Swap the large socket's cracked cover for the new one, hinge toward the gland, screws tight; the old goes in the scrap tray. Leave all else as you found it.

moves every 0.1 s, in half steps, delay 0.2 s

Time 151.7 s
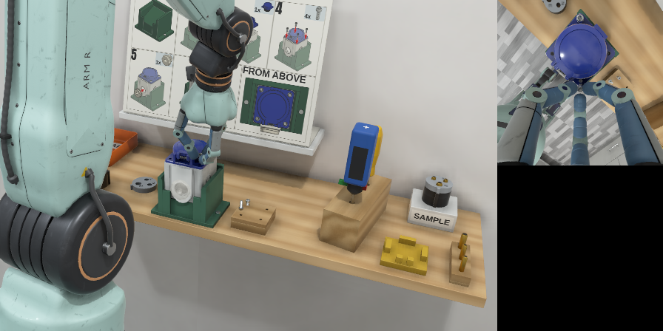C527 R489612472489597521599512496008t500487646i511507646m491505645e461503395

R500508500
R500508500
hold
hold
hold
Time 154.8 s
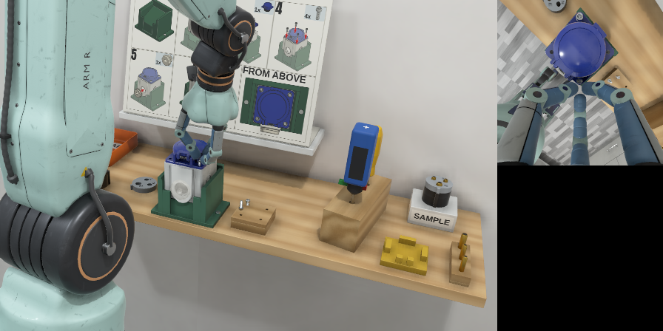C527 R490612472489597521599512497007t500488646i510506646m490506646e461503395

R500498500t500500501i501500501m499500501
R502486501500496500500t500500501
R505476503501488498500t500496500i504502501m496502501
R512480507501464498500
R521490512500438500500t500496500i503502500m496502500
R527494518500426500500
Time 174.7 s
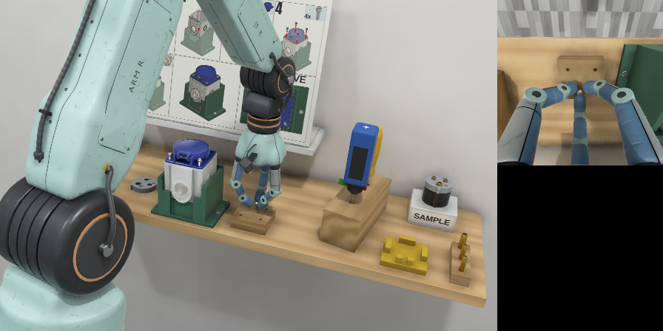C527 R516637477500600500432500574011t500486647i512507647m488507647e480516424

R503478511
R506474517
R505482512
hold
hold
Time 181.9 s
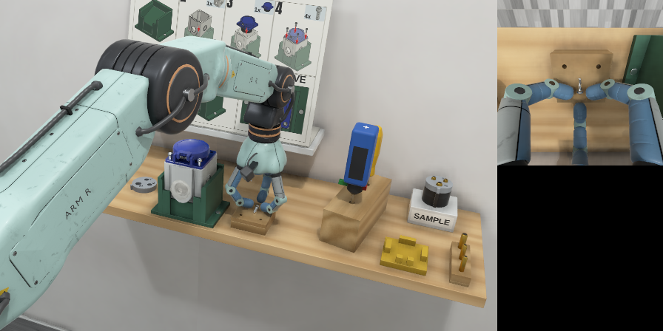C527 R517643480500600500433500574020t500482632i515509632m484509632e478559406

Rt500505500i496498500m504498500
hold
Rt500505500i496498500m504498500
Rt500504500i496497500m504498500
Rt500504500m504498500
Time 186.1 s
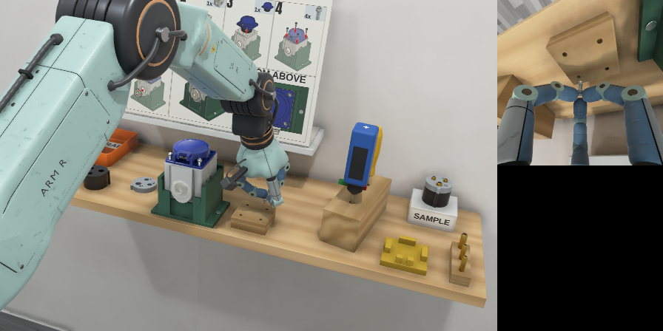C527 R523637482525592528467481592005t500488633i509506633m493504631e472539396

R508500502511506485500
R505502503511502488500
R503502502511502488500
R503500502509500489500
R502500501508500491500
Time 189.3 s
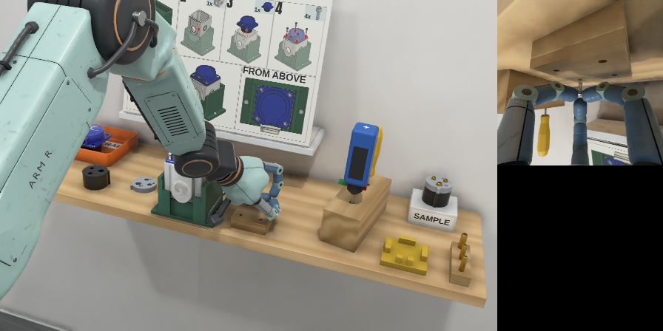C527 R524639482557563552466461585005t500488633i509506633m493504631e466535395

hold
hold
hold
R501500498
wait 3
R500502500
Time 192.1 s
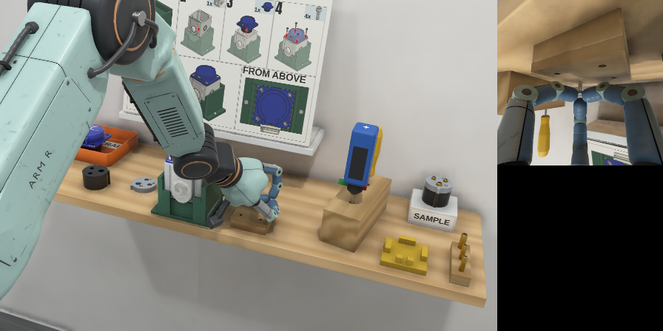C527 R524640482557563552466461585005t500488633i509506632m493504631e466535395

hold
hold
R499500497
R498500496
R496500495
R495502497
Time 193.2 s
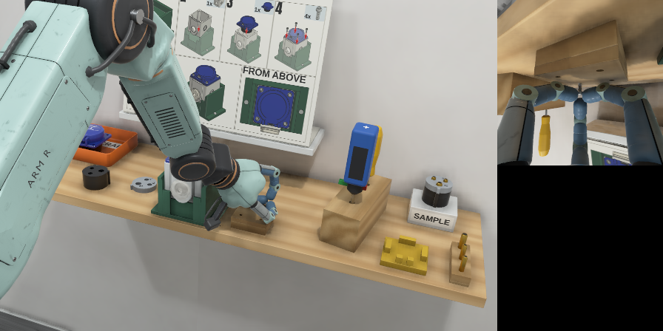C527 R522640481557563552466461585005t500488633i509507632m493504631e465535395

hold
hold
Ri500497499
Rt500501500i500499500
Rt500499500i501501500m499501500
Rt500496500i503502500m497502500
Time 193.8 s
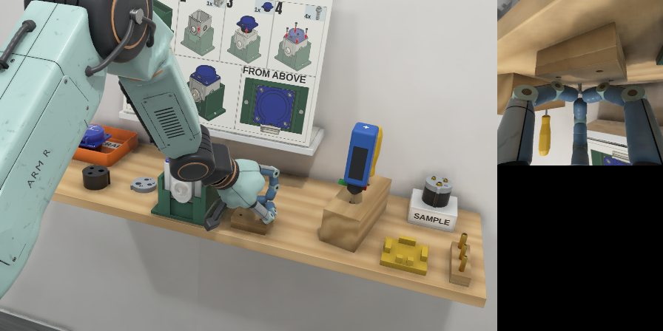C527 R522640480557563552466461585005t500488633i509507632m493504631e465535395

hold
Rt500498500m497502501
Rt500498500i504501500m495502501
R500498500i503500500m496502501
R500496500t500497500i504500500m496502501
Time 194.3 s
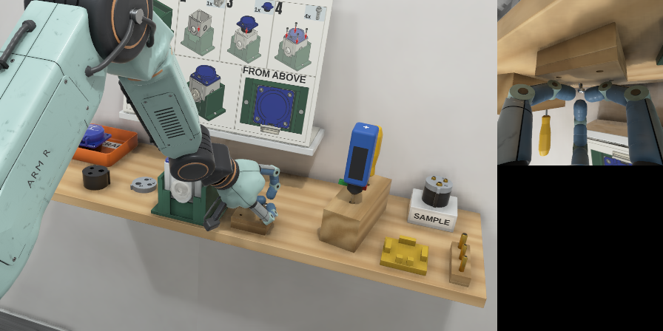C527 R522640480557563552466461585012t500485633i511509632m490506631e465535395

R500494500t500498500
R500490500
R500482500
R500478500
R500484500
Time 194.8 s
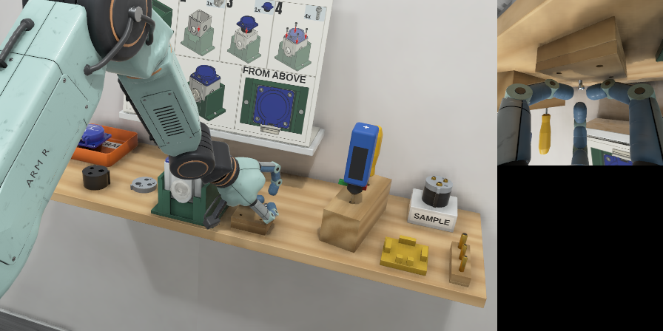C527 R522638480557563552466461585019t500482633i515509632m485509632e465534394

hold
hold
hold
R500498500499500502500
R500494500498500503500
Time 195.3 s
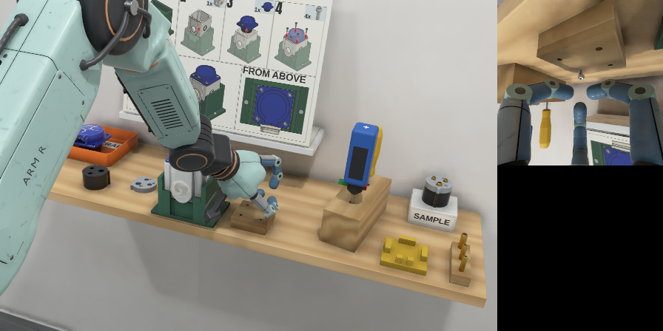C527 R522635480557563552466461585019t500482633i516509632m485509632e464532393

R503490499494500506500
R503490499493500508500
R499490497493500508500
R497490494493500508500
R495492485492500509500
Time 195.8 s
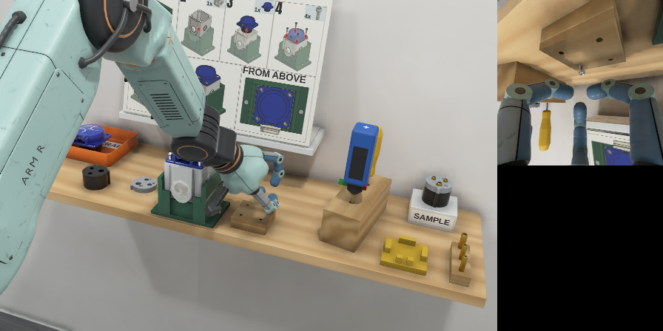C527 R522634480554568549467463587019t500482633i516509632m485509632e465531392

R493492480491500508500
R492490474491500508500
R490490469491500511500
R489492464491500511500
R486492460490500510500
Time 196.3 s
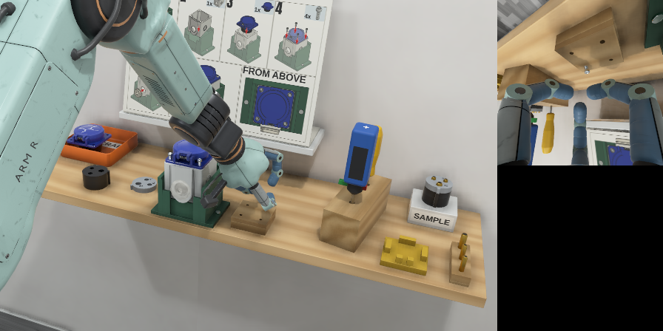C527 R520631475548576544470467590019t500482633i516509632m485509632e464528388

R485494457490500510500
R485496454489498512500
R484498452490496513500
R483500449490492510500
R484500447490488510500
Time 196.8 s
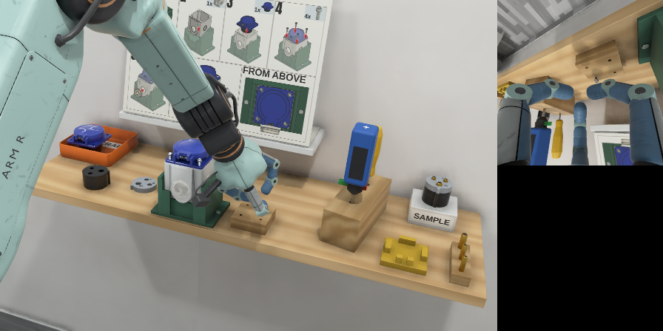C527 R517630464540584537472472592019t500482633i516509632m485509632e463522381

R483500449490488510500
R483500449489486512500
R483500449487484511500
R484500452486484513500
R485500454483482513500
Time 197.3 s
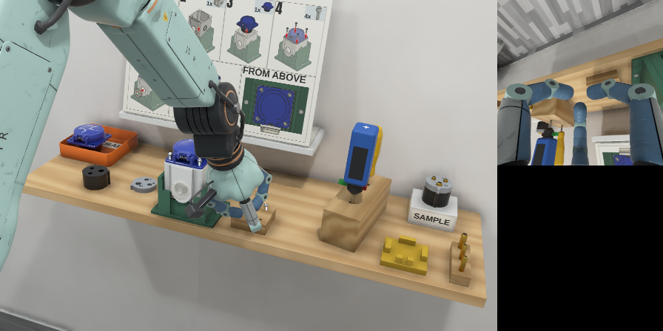C527 R512630449528590533464478591019t500482633i516509632m485509632e462516373

R485498457480478514500
R486498460478476515500
R489500464478476515500
R490500469479476513500
R493500475478478510500
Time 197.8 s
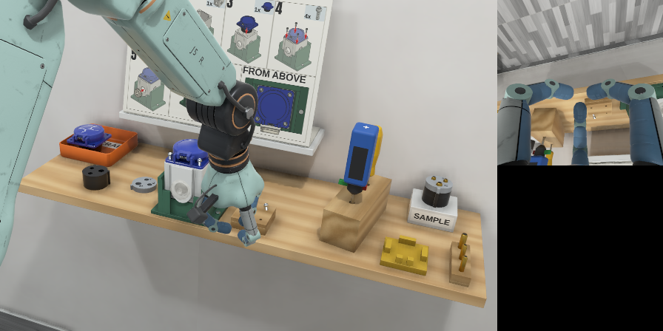C527 R507630437512597521449488585020t500482633i516509632m485509632e462514369

R495500481478480510500
R496500486479482509500
R498500492483484506500
hold
R500500500497498501500
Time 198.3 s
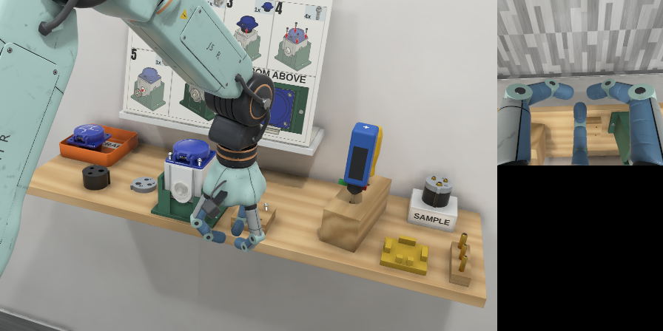C527 R506630431500600503435498576019t500482633i516509632m485509632e464516371

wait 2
Rm499501500
Rt500492506i506504506m493504506
Rt500474514i523514515m476514515
Rt500456516i540523516m460523516
Rt500450508i547527508m453527508
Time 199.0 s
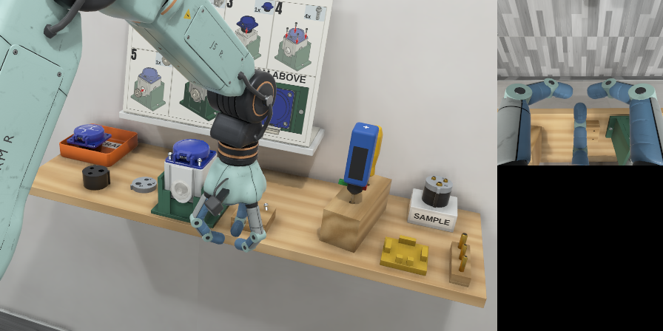C527 R505630431499600500433500574027t500478636i518511636m482511635e465517373

Rt500464501i533519501m467519501
Rt500477497i520511497m480511497
Rm492505498
hold
hold
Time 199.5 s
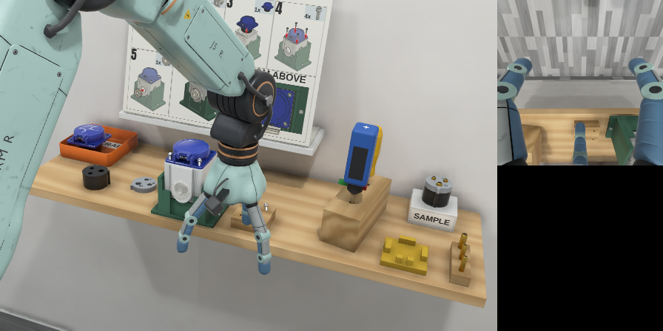C527 R505630431499600500433500574142t500421647i568540648m432539647e465517373

Rt500507501i495497500m506497500
Rt500515500i490495500m510494500
Rt500512500
Rt500508499i492495499m508495499
Rt500505499i492495499m509495499
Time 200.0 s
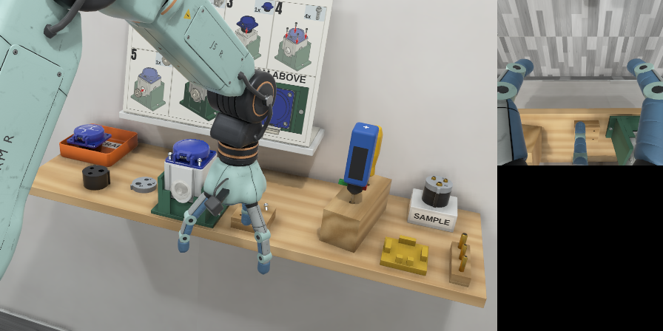C527 R505630431499600500433500574129t500429647i563537648m437537647e465517373

Rt500504500i491495500m509494500
Rt500505500i490494500m510494500
Rt500507500i490494500m511494500
Rt500508500i490494500m510494500
Rt500508500i490494500m510494500
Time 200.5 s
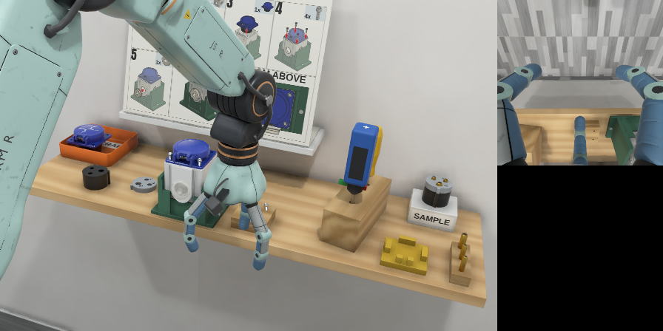C527 R505630431499600500433500574103t500437647i550529647m450529647e465517373

Rt500508500i490494500m510494500
Rt500508500i490494500m510494500
Rt500508500i489494500m510494500
Rt500511500i489494500m510494500
Rt500512500i489494500m511494500
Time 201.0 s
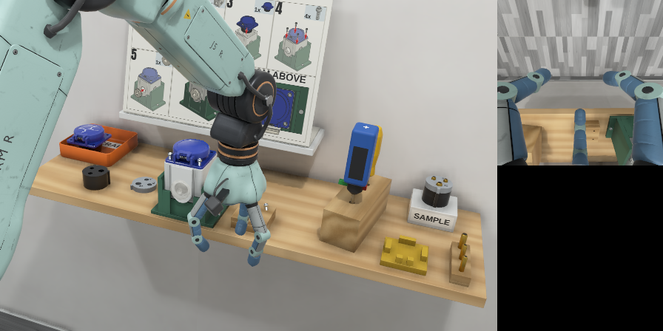C527 R505630431499600500433500574072t500449647i536521647m465520647e465517373

Rt500512500i489494500m511494500
Rt500512500i489494500m511494500
Rt500512500i489494500m511494500
Rt500512500i495497500m505497500
Rt500512500i495497500m505497500
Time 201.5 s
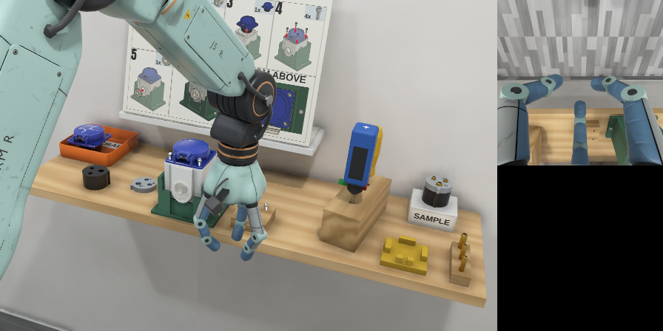C527 R505630431499600500433500574037t500467647i520512647m480512647e465517373

Rt500507500i498499499m502499499
Rt500506497i488493495m512493495
Rt500505500i499499500m501499500
Rt500507497i491495496m508495496
Rt500513494i486492491m514492491
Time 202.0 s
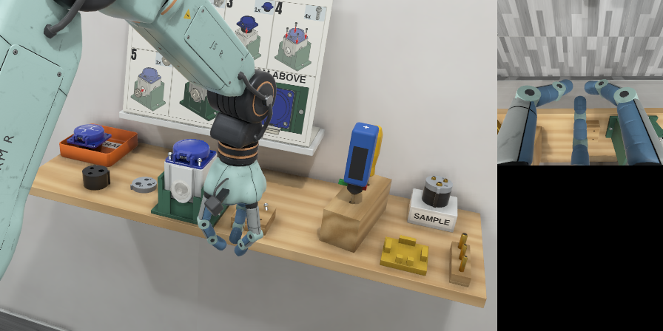C527 R505630431499600500433500574013t500481645i511506645m489506645e465517373

Rt500500501i504502501m496502501
hold
Rm492506504
Ri504503502
hold
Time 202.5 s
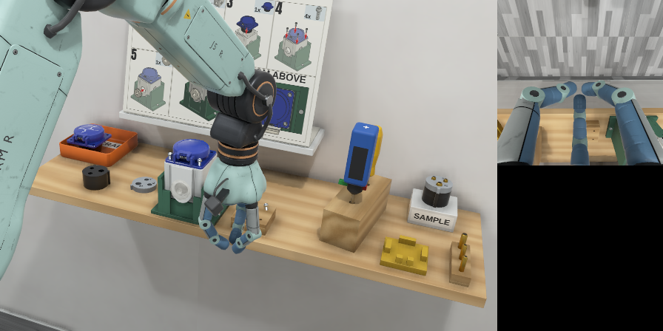C527 R505630431499600500433500574011t500485646i512506645m488506645e465517373

hold
B502500500
B509500500
B521500500
B535500499
B547500499
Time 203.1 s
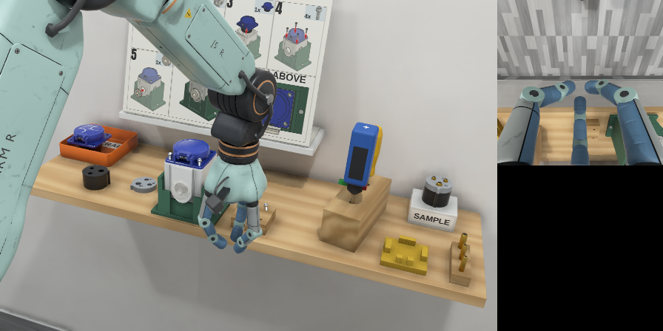C527 R506629432500600501433499574016t500484647i514508646m486508646e465517374

B555500499
B560500499
B560500499
B558500499
B553500499
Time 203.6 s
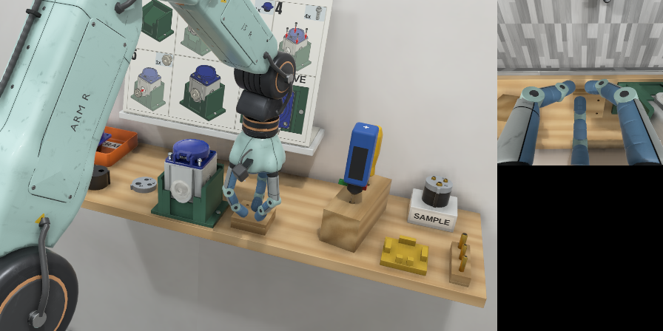C527 R515630459499600500433500574016t500484647i514508646m486508646e473517398

B543500500
B531500500
B517500500
hold
hold
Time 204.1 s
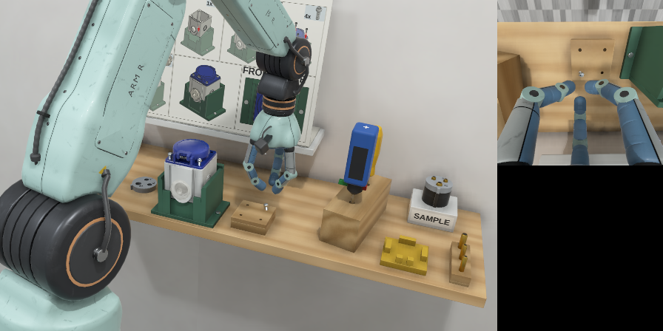C527 R522630482499600500433500574016t500484647i514508646m486508646e481517423

hold
hold
hold
hold
hold
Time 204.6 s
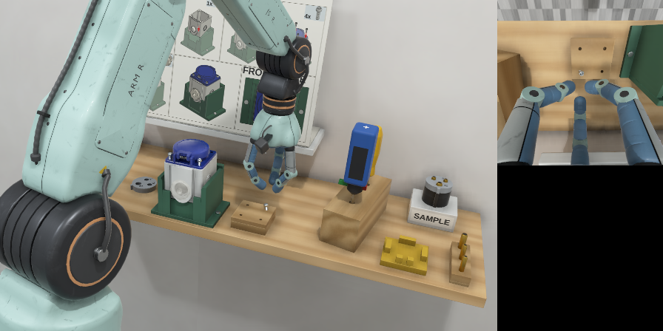C527 R522630482499600500433500574016t500484647i514508646m486508646e481517424

R500510500489500503500
R500518500477498508500
R501522503472498509500
R500522500473500508500
R498514499484500505500
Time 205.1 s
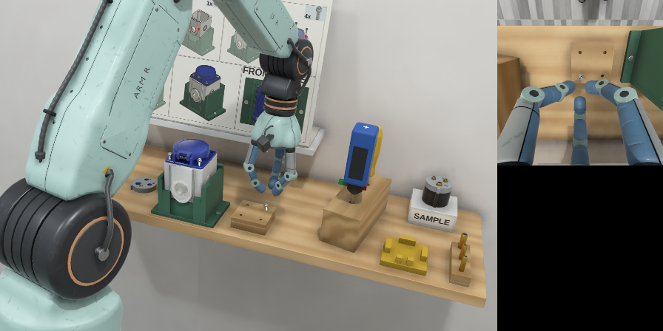C527 R522632481496599489433505574016t500484647i514508646m486508646e483520428

hold
R500500500
hold
R500502500
R498512499
R497524501
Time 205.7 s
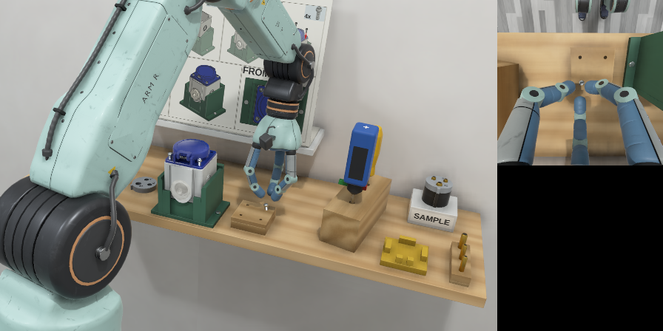C527 R522635481493598479432511573016t500484647i514508646m486508646e486525434

R497526501
R498522499
R500512500
R500504500
hold
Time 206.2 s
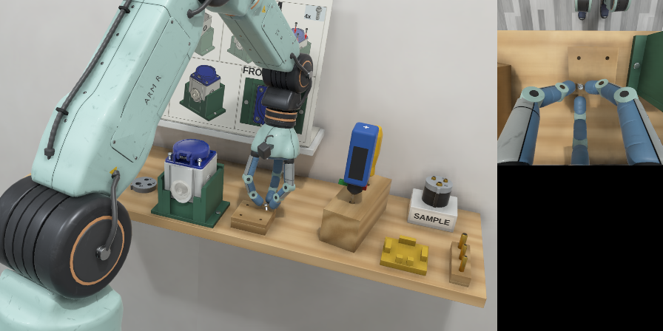C527 R521640481493598479432511573016t500484647i514508646m486508646e487527436

Rt500501500
Rt500503499i497499499m502499499
Rt500503500i498499500m502499500
Rt500502499i498498499m502499499
Rt500501501i499499501m501499501
Rt500502499i498499499m502499499
